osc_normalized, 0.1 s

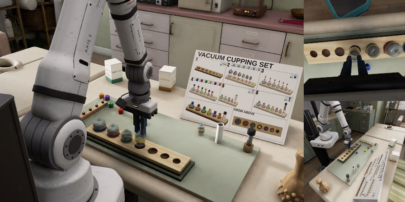R 429 -94 114, 0 -1 -100, 36 93 0, 14. Base. Camera -394 -309 698, 86 18 -48, 21 -98 1

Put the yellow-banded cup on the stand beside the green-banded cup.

[-0.001, 0.004, -0.001, 0.000, 0.000, 0.000, 0.85, 0.000, 0.000, 0.000]
